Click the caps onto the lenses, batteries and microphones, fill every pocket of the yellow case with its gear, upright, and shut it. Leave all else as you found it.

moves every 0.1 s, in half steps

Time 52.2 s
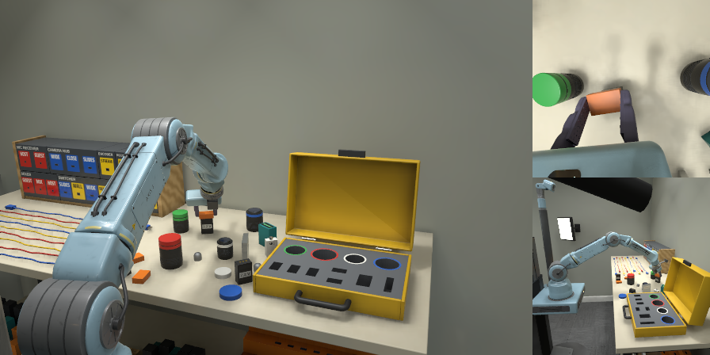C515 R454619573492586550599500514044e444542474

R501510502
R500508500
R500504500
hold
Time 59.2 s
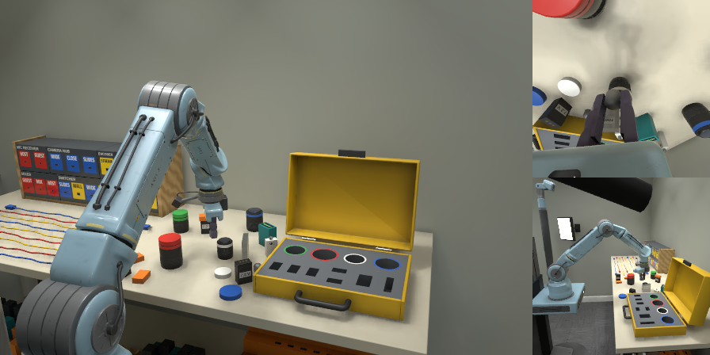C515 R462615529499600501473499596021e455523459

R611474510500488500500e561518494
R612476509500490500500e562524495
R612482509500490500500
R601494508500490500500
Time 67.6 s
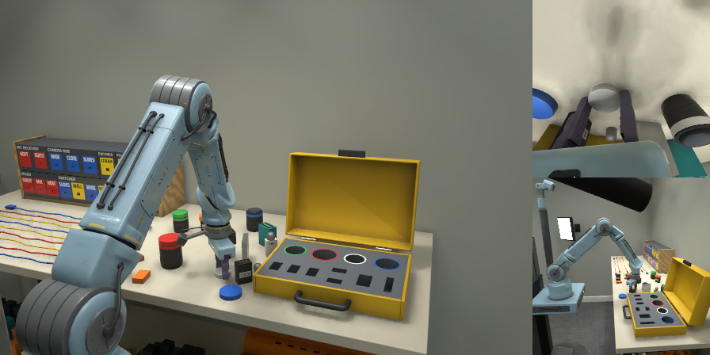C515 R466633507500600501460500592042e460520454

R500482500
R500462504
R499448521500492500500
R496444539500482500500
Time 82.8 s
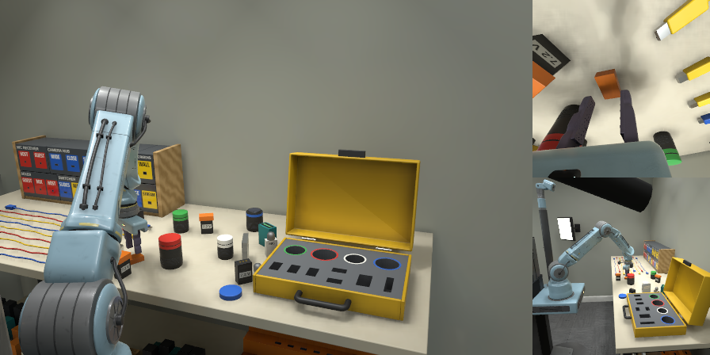C515 R402625526500600501430500572039e426526465

hold
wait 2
R499512498
R497522499
R497528499
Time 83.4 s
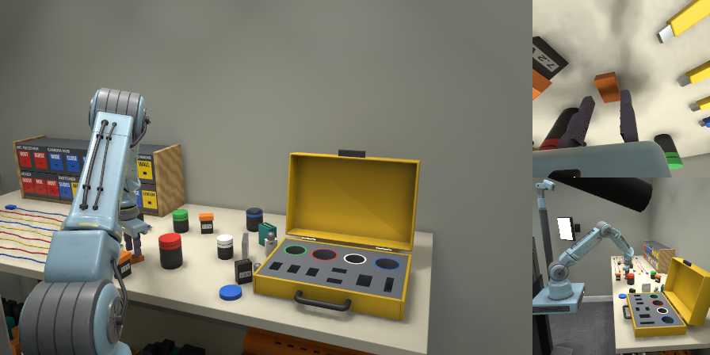C515 R402628525500600501430500572039e426527466

R500526500
R503522496
R505518496
R503510496501500502500
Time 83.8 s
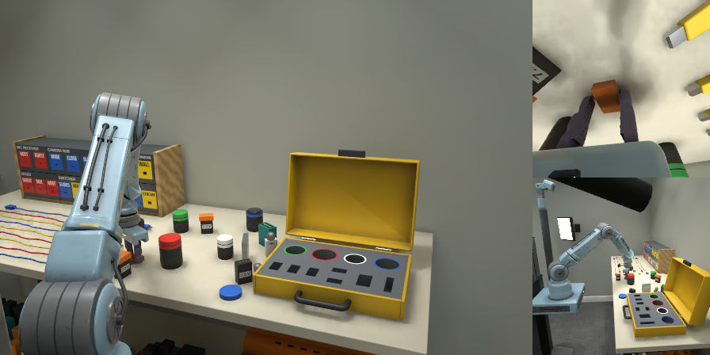C515 R402632525500600501430500572039e426529467

hold
hold
R500500500500500500461
hold
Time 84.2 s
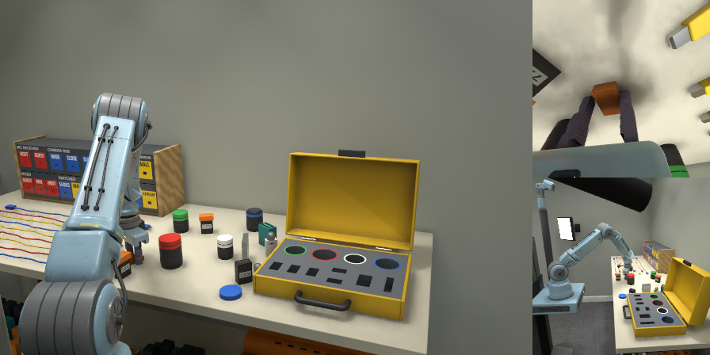C515 R402633525499600501430499572039e426529467

hold
hold
hold
hold
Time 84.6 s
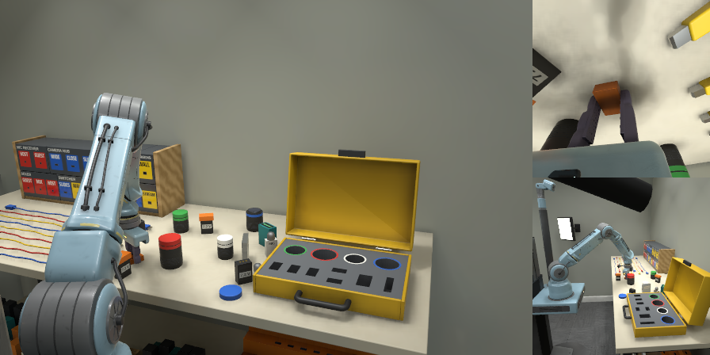C515 R402633525499600501430499572028e426529467

hold
hold
R500478500
R500452500
R504428498
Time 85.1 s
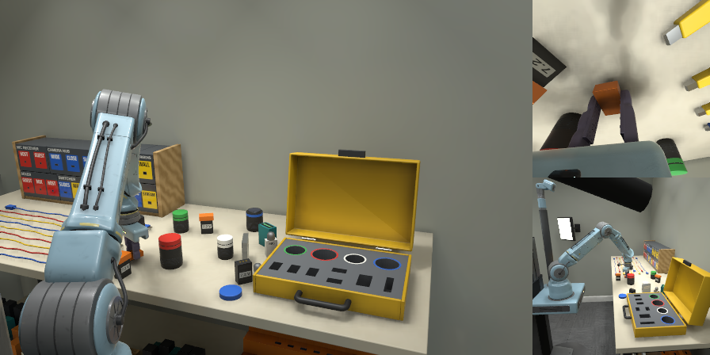C515 R402628525499600501430499572028e427526465

R510422498500502500500
R532424492498512501500
R558434482498520501500
R586460471500522500500
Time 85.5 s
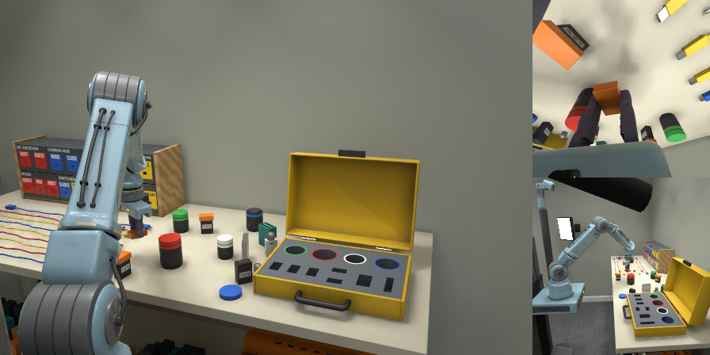C515 R409612523499600501436499577028e430517457

R604482462500520500500
R616494459499514498500
R616496459500510500500
R613496458498508501500e559480466
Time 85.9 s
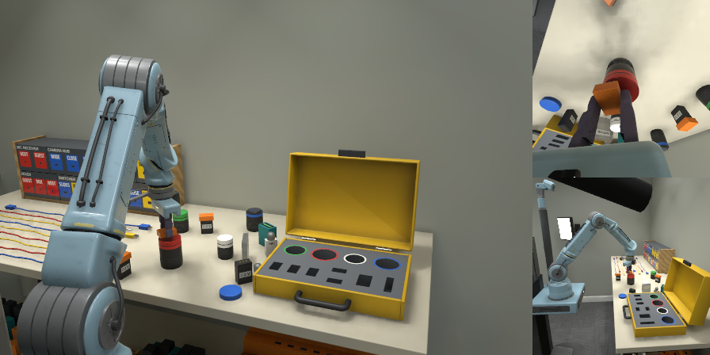C515 R432609514500600501445499584028e441510449

R615496457498508501500e559484466
R613496458500508500500e553486466
R613498458499508498500e549490468
R615498457499506498500
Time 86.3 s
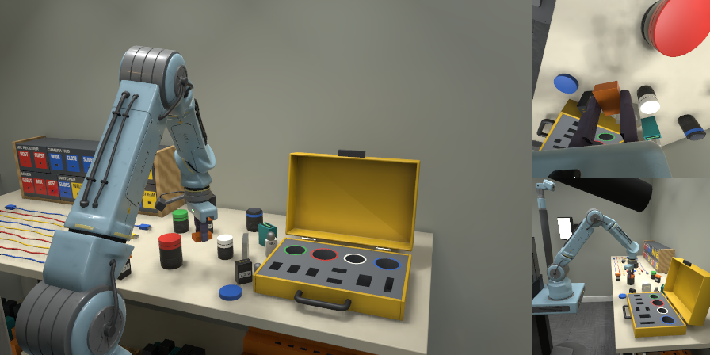C515 R457609505500600501451499587028e453507442

R610500457500506500500
R599508462500508500500
R585520469500508500500
R555532481
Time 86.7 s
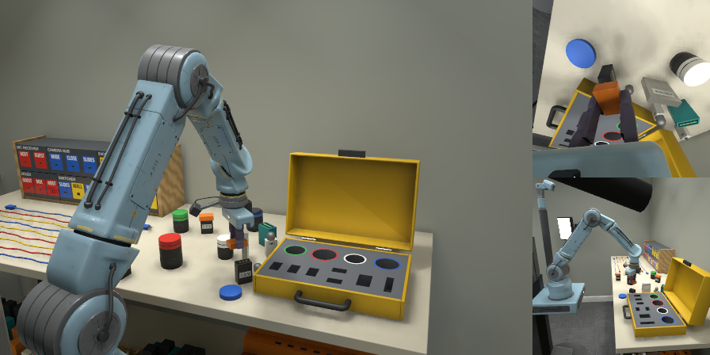C515 R479611497499600501455499589028e463507437

R526536490500502500500
R507524497
hold
hold
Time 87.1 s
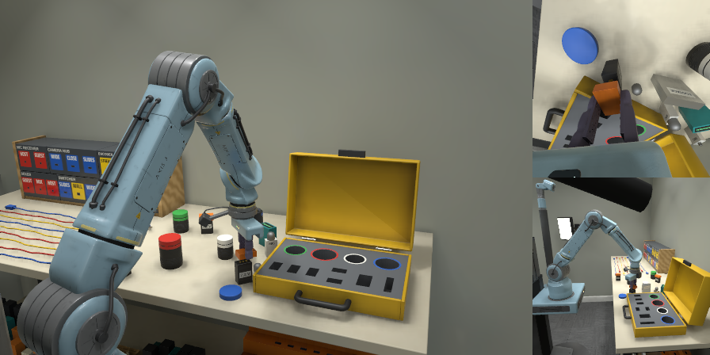C515 R483616496499600501456499590028e465510439

hold
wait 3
R498502501
R496504500499502498500
R494508501
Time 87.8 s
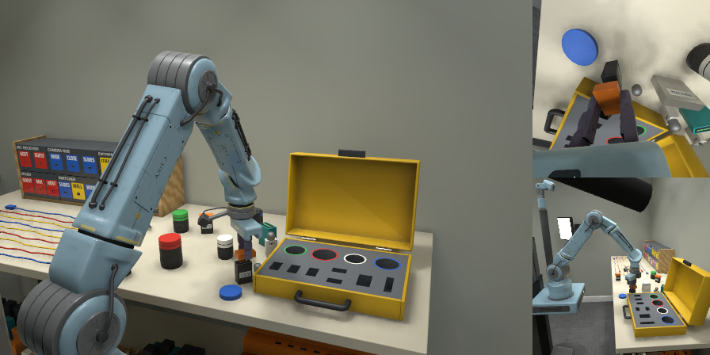C515 R482616496500600500457500590028e465510439

R493508499
R495508498500502500500
R496508500
R496510502
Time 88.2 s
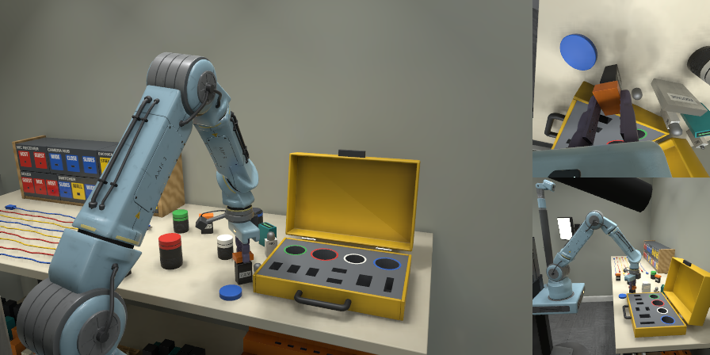C515 R481618496500600500457500591028e464510440

R498510501
R499510498
R499510498
R500510500
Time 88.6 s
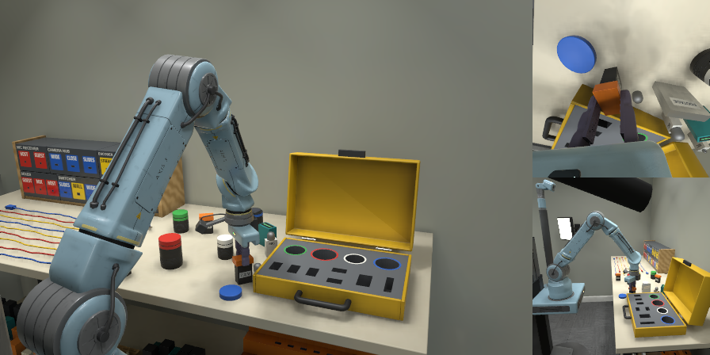C515 R481620496500600500457500590028e465511441

R500510500
R500508500
hold
hold
R500512500
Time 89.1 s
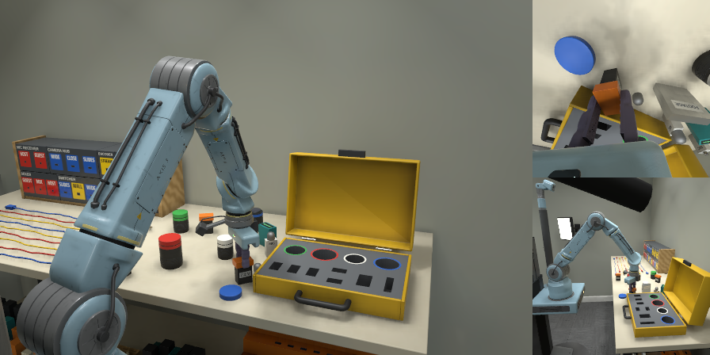C515 R481621496500600500457500590028e465512442

R500520500
R500530500
R500534500
R500536500
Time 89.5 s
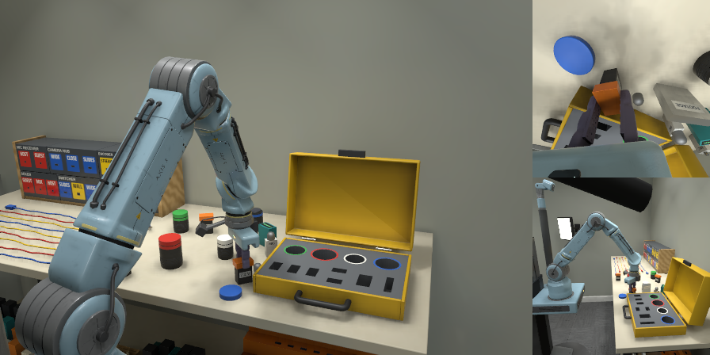C515 R481622496501600500458500591029e465512443

hold
R499530498501500502500
hold
hold
R498522501
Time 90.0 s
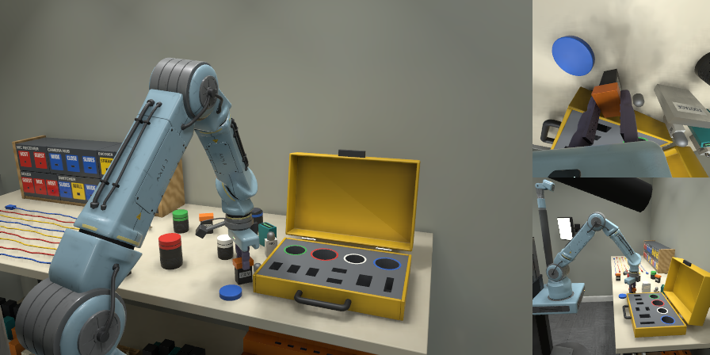C515 R481623496501600500458500591028e465512443

R498514501
R498506501
R498498501501500502511
hold
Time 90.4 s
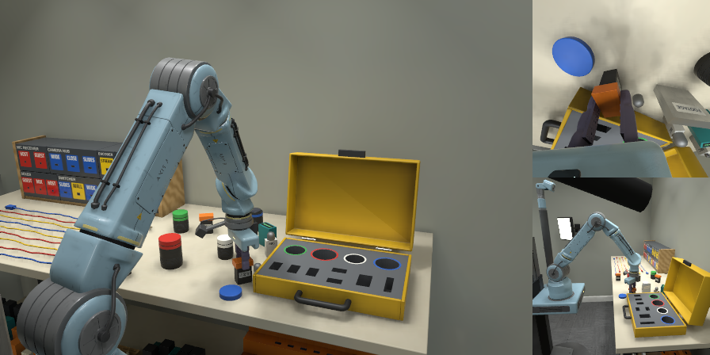C515 R480622496501600500458500591032e465512443

R500498500
R502498499
hold
R499498503
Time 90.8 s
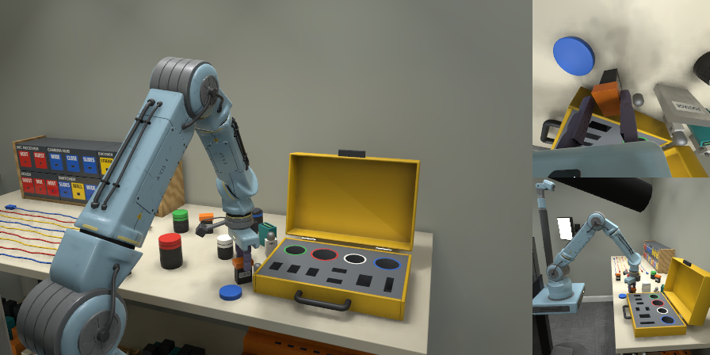C515 R481622496500600500458500591039e465512442

R498494505
R497478504
R503460501500504500500
R520460500501518502500
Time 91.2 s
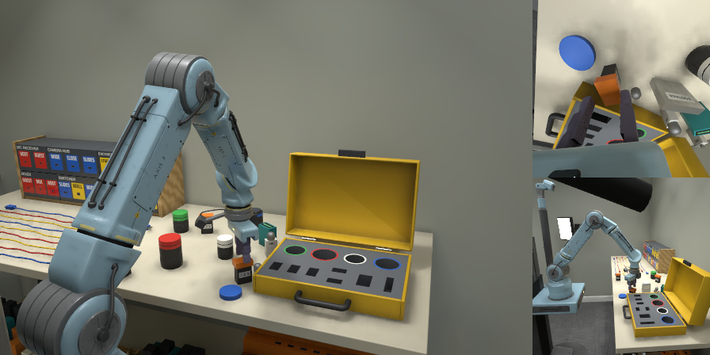C515 R481616497500600501460500592039e464510440

R538470502502536504500
R552486502500552504500
R561498502500562504500e526514503
R567506502500568504500
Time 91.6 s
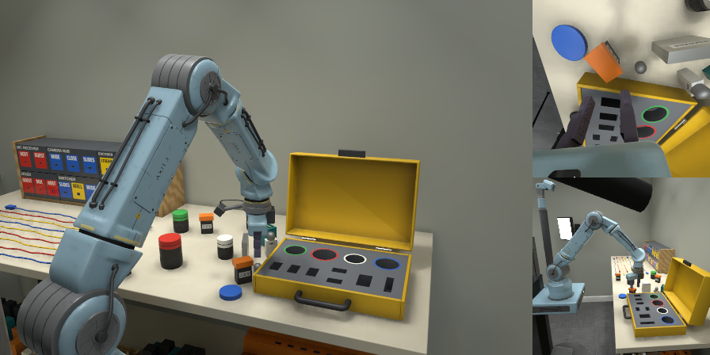C515 R493613497497600501500499600039e467511439

R568506504501568506500
R568506504501570506500
R570504503503570505500
R565504503502568504500
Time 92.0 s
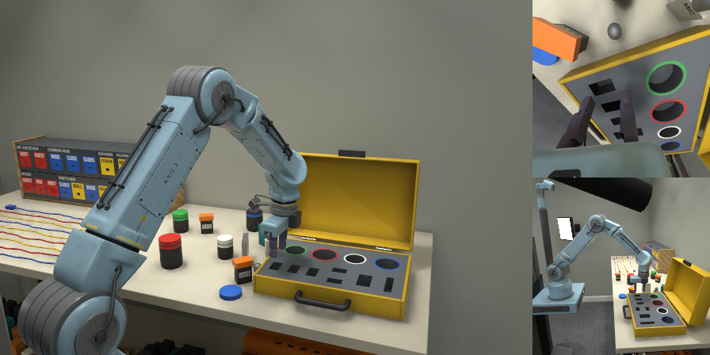C515 R508614498494600505550499586039e472515442

R566504504502568504500
R568506504504566503500
R570504503505568502500
R568504504505568502500
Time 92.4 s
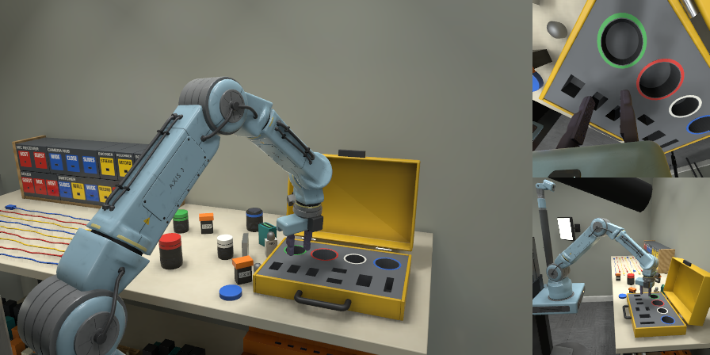C515 R522615499495599510586499550039e477520445

R569506505504568500500
R571506505506568499500
R568504504506566499500e520526510
R567502502506566499500
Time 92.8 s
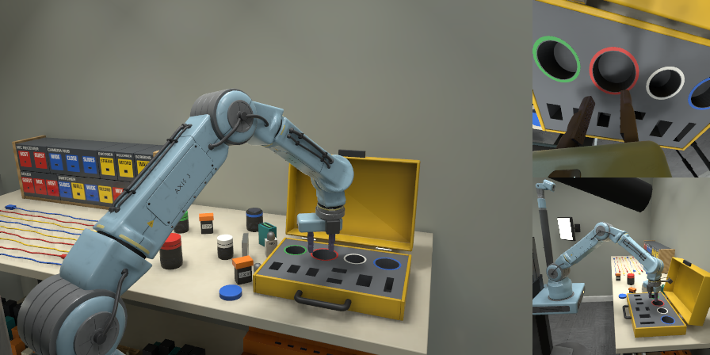C515 R537616500501599515600499501039e481526448

R565504503504564500500
R553504504504552500500
R538502502504538500500
R520500500502522499500
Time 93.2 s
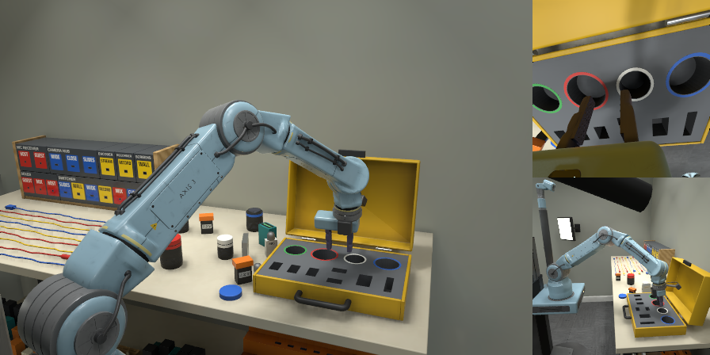C515 R548617500506598516594500466039e484532451

hold
hold
R500500500
hold
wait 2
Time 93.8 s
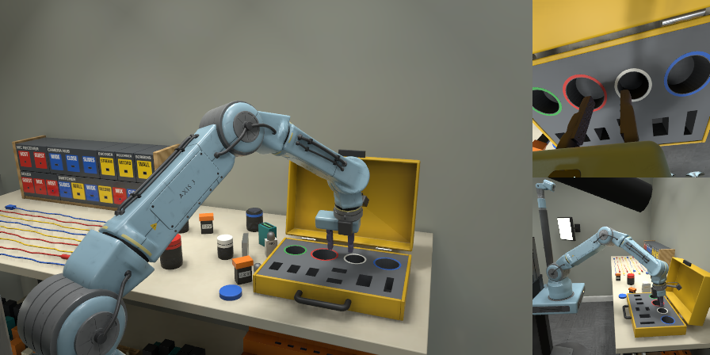C515 R548617500506598516594500465039e484533451

R501514502
R504528503503500501500
R503534501
R500530500
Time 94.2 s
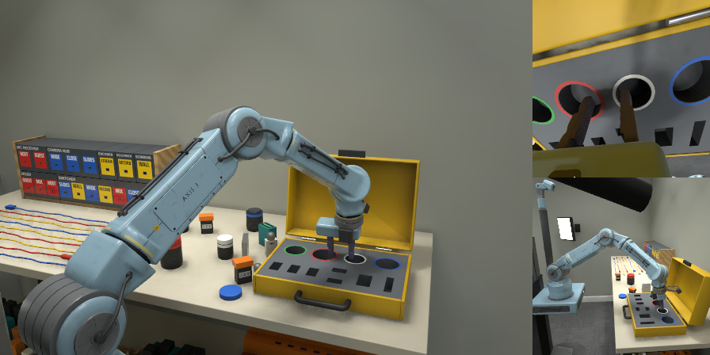C515 R548622501506598517594501465039e485535452

R495524503
R493520503
R494510501
hold
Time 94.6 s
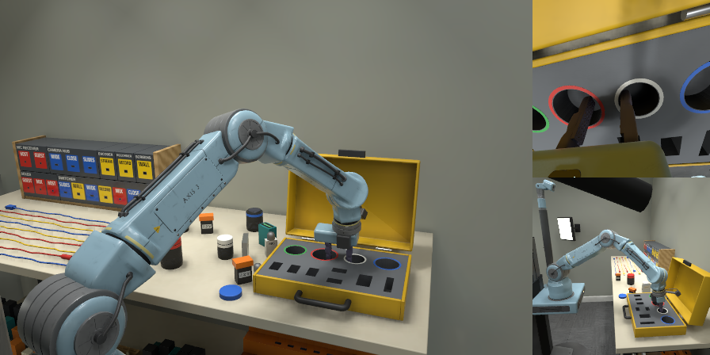C515 R547626501506598517594501465039e485536453

hold
R500500500500498500461
hold
hold
hold
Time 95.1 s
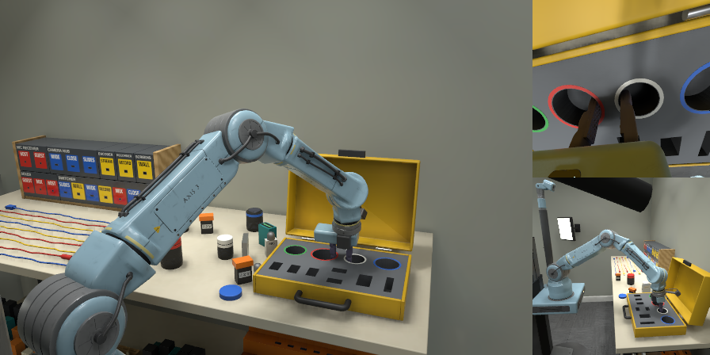C515 R547626501506598517594501466027e485536453

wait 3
R501498502500500500500
hold
hold
R505500497
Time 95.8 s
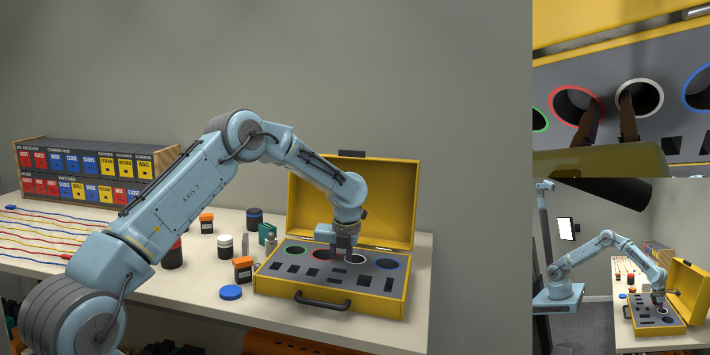C515 R547626501506598517594501465027e485536453

R512500492
R523500483
R534498473
R545498464
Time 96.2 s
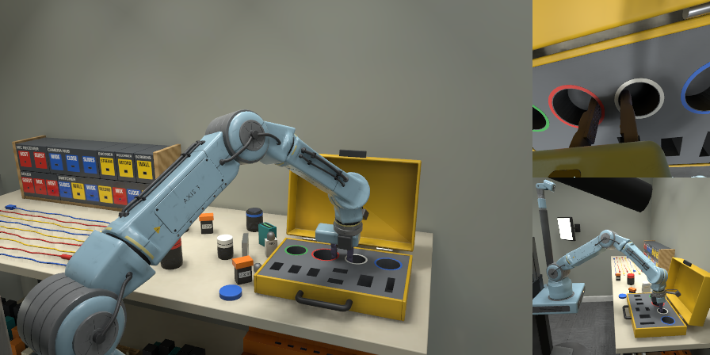C515 R548626500505598517594502465027e487537452

R550498457
R547496458
R542496463
R536496468
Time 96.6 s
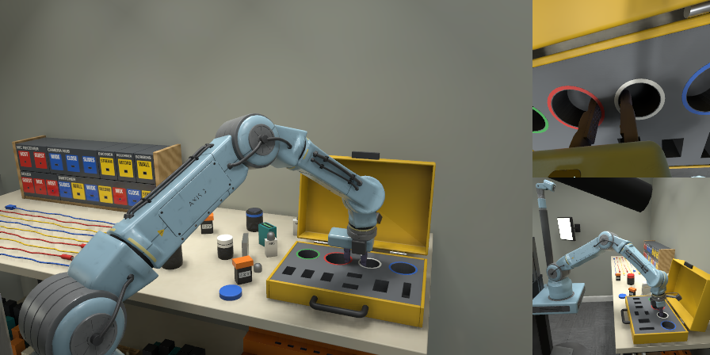C515 R556626494505598517594501465027e491538449

R528494474
R523494478
hold
hold
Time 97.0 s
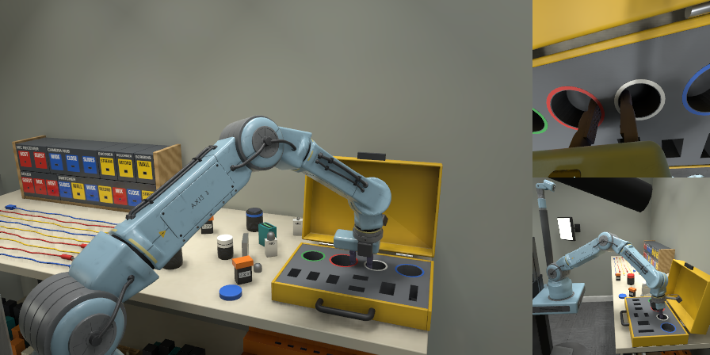C515 R558627492505598517594501465027e493539448

hold
R506494495
R504496498500500500500
R502498499
R501500502500500500511
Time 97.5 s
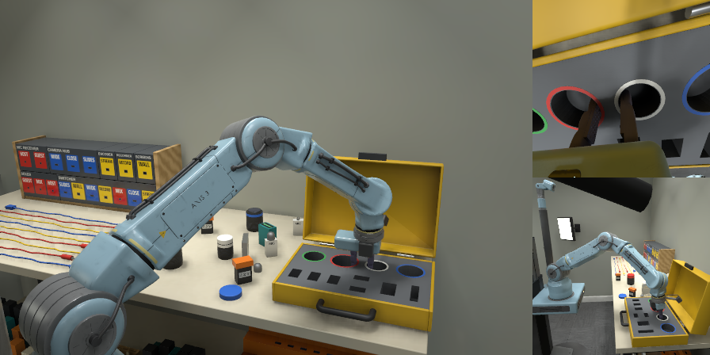C515 R559627492505598517594501465027e493539448

hold
hold
R498500501
hold
R502498499
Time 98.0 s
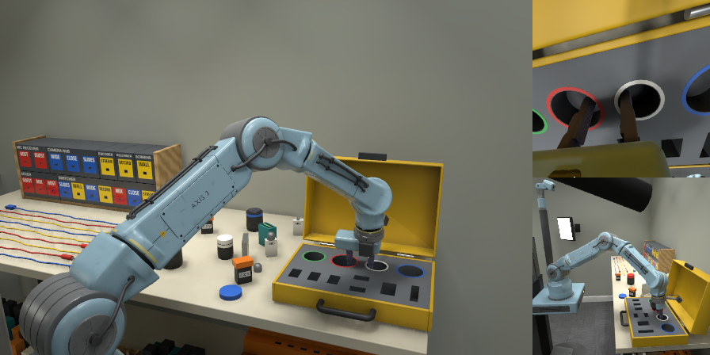C515 R559627492505598517594501465038e493539448

R506494499
R505478497
R496462497500500500505
R469454495504496500500
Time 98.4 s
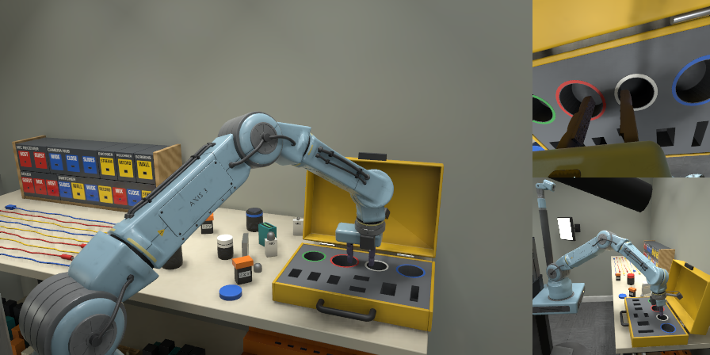C515 R558621492505598517594501465042e492537448

R438462489508494498514e461426469
R411476484512492497500
R394488481514490496512
R385494481515490495500
